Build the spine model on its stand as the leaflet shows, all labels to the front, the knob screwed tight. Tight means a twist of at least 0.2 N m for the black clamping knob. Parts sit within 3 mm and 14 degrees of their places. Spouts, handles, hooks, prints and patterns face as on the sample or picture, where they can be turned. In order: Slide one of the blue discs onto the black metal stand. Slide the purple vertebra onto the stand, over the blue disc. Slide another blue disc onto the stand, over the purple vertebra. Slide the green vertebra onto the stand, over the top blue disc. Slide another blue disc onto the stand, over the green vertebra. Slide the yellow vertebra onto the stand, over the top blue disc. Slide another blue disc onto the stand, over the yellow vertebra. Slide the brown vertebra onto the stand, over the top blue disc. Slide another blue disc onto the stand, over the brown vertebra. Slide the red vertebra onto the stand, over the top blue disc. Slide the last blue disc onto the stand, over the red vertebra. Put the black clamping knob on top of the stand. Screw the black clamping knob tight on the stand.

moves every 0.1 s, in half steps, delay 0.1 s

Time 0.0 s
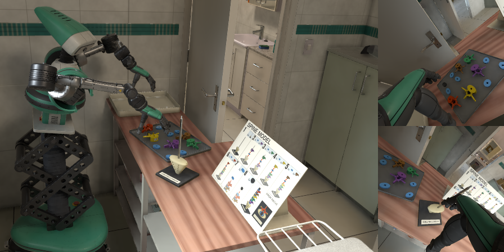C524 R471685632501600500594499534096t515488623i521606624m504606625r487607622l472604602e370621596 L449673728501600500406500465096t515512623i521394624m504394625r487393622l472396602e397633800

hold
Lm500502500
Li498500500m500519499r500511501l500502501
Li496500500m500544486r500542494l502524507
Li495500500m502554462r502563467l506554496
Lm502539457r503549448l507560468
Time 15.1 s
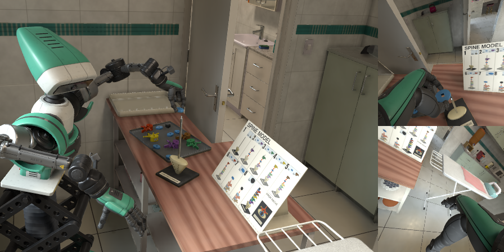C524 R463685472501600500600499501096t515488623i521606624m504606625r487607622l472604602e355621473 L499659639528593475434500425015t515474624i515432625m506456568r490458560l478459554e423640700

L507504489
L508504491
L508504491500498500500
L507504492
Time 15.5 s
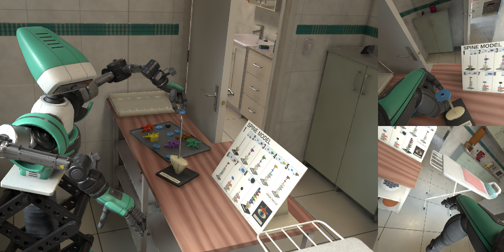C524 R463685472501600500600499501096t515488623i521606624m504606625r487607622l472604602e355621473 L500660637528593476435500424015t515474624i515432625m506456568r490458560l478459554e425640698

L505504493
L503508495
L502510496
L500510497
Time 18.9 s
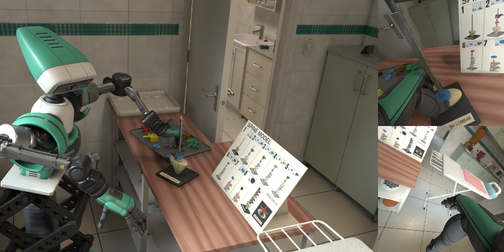C524 R463685472501600500600499501096t515488623i521606624m504606625r487607622l472604602e355621472 L502714635529593476436500423016t516475625i515432625m506456568r490458561l479460554e426658699

L500510500
L500510500
L498510501
L498512501t499497499i500503499
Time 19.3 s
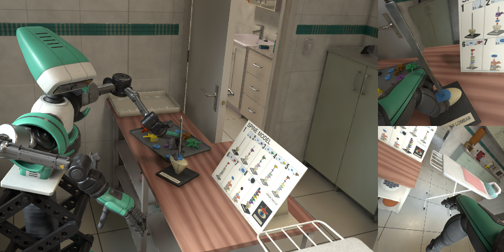C524 R463685472501600500600499501096t515488623i521606624m504606625r487607622l472604602e355621472 L502715635529593476436500423016t516475625i515432625m506456568r490458561l479460554e426659699

Lt500499500i500501500
Lt500501500i500499500
L500500500t500501500i500499500
Lt500502500i500498500
Lt500503500i500497500
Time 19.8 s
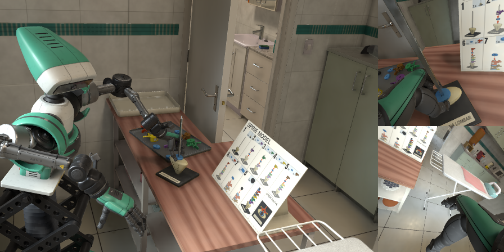C524 R462685472501600500600499501096t515488623i521606624m504606625r487607622l472604602e355621472 L502716635529593476436500423018t516476625i515431625m506456568r490458561l479460554e426659699

Lt500506500i500494500m500500501r500500501l500500501
Lt499506500i500492500m500500504r500501503l500500502
Li500496500m500500505r500502503
Lm500500504r500501503l500500502
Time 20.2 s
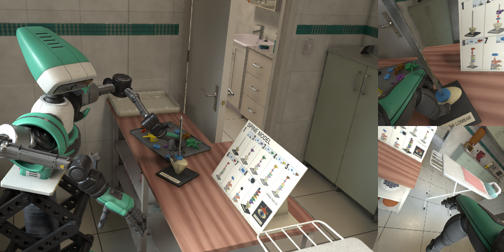C524 R463685472501600500600499501096t515488623i521606624m504606625r487607622l472604602e355621472 L502717636529593476436500423027t516482625i515424625m506457570r490459563l478460556e427659699

L498496501t499500500
L495484504m500500501r500500502l500500502
L490470510m500500501
L468458530l501501502
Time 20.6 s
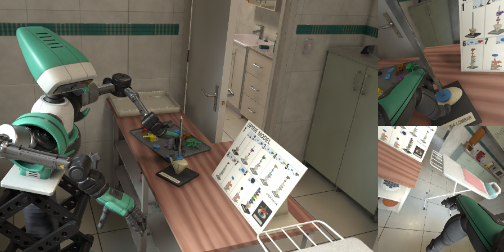C524 R463685472501600500600499501096t515488623i521606624m504606625r487607622l472604602e355621472 L501715636529593476436500423028t515483625i515424625m506457573r490460565l478460558e426659699

L445458553
L448472582500486500500
L467494600500468500500t500502499i500498500
L492512606500452500500t500507499i500493500
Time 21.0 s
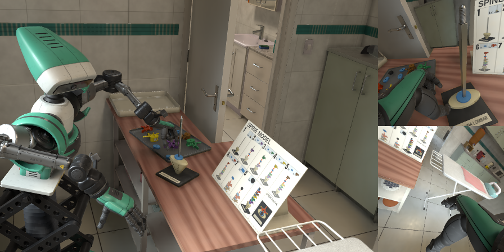C524 R462685472501600500600499501096t515488623i521606624m504606625r487607622l472604602e355621472 L492708649531593478441500419028t515483625i515424625m506457574r491460566l479461560e414657707

L509520605500444500500t500510500i500491500e488500504
L515522603501440502500i500493500
L515520603501438502500t500504500
L515522603501438502500
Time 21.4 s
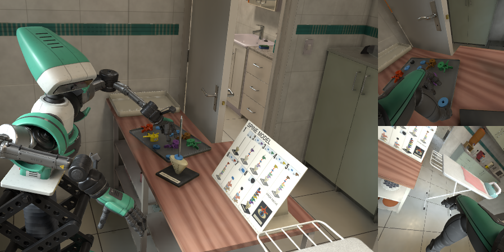C524 R463685472501600500600499501096t515488623i521606624m504606625r487607622l472604602e355621472 L494712671536593491477500403042t515492625i515415625m506457574r491460566l479461560e409658709

L516522602502438499500
L515526600502438499500
L513530597503440500500e532504485
L510538581501450502500
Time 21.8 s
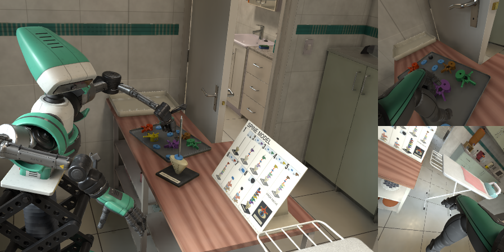C524 R463685472501600500600499501096t515488623i521606624m504606625r487607622l472604602e355621472 L497717692537593507520500402043t515493624i515414625m506457574r491460566l479461560e413659707

L507542563500462500500
L502540542500478500500
L500532526502490499500
L499518511
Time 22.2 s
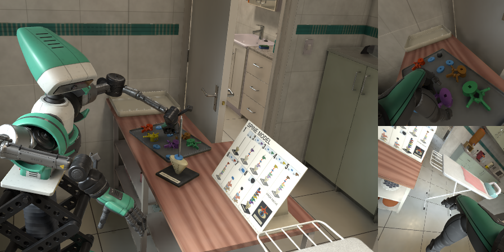C524 R463685472501600500600499501096t515488623i521606624m504606625r487607622l472604602e355621473 L499725705534593516543500410043t515493624i515414625m506457574r491460566l479461560e417661705

hold
L500500500
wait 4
L502498499
hold
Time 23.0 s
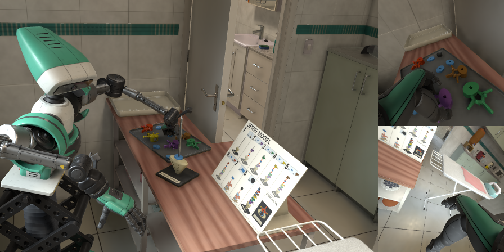C524 R463685472501600500600499501096t515488623i521606624m504606625r487607622l472604602e355621473 L498727705534593516543500410043t515493624i515414625m506457574r491460566l479461560e417662705

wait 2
L497510502
L495520504500502500500
L497530505
L498532504500502500500t500496500i500503500
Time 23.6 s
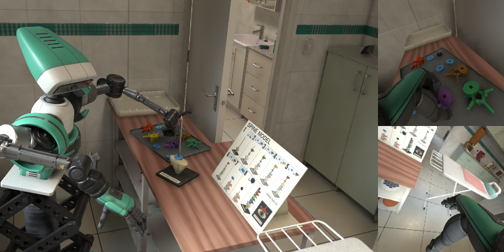C524 R463685472501600500600499501096t515488623i521606624m504606625r487607622l472604602e355621473 L498729706534593516543500410043t515493624i515414625m506457574r491460566l479461560e417663705

L497528502t500491500i500508500
L498520501t500498500i500502500
L500510500t500493500i500507500m500500499r500500499l500500499
L500504500t501487499i501513499m500500497r500500497l500500497
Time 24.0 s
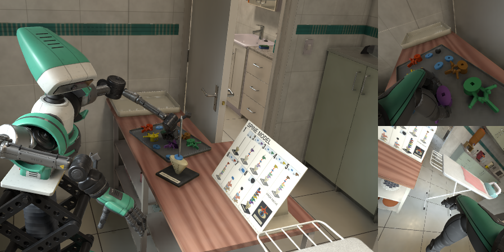C524 R463685472501600500600499501096t515488623i521606624m504606625r487607622l472604602e355621473 L498734706534593516542500409035t515487624i515419625m506457574r491460566l479461560e418664704

Lt501482498i501517498
Lm500500497r500500497l501500497
L500496500t501481497i502518497m500500497r500500497
L500482500m500500497l500500498
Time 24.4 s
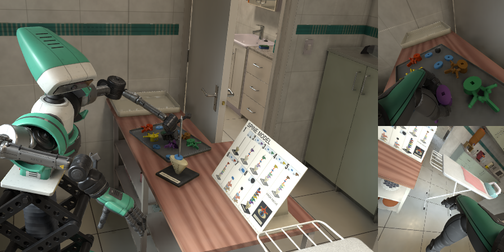C524 R463685472501600500600499501096t515488623i521606624m504606625r487607622l472604602e355621473 L498735706534593516542500409031t515485624i515421625m506456571r491460563l479460556e418665704

L500464500500502500500m500500497r499500497l500500498
L500442497500516500500m500500497l500500498
L499428493500532500500m500500497r500499497l500499498e460472521
L502422486500546500500
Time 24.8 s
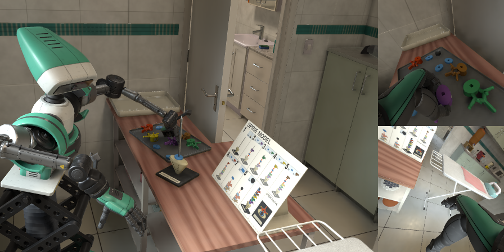C524 R463685472501600500600499501096t515488623i521606624m504606625r487607622l472604602e355621473 L498728706535593515538500408031t515484624i515421626m506456567r490460559l479460554e415663706

L501426476498556501500m500499497r500499498l500499498
L504432466498562501500
L506436459499562498500
L508438455499562498500r500498499l500499499
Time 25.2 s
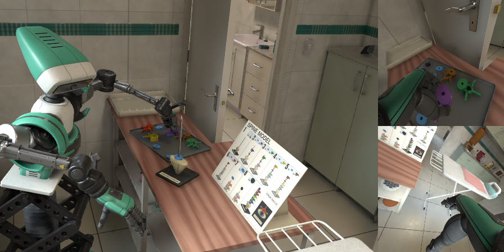C524 R462685472501600500600499501096t515488623i521606624m504606625r487607622l472604602e355621472 L498713701537593501502500400031t515484624i515421626m506455563r490459557l478459552e404658711

L507438454500562500500
L507438454500562500500
L510438454498562501500
L510438454497562500500
